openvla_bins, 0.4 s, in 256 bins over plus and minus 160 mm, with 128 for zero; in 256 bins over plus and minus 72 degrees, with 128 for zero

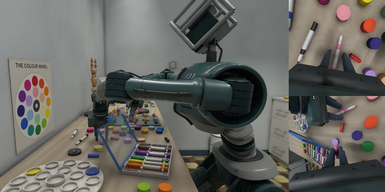R -67 117 933, -17 89 -43, -23 39 89, 14. L -203 200 901, -4 93 36, 98 -2 17, 34. Base. Camera 331, 1 -99 -13

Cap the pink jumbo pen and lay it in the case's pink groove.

128 128 128 128 128 128 0 128 128 128 128 128 128 1 128 128 128
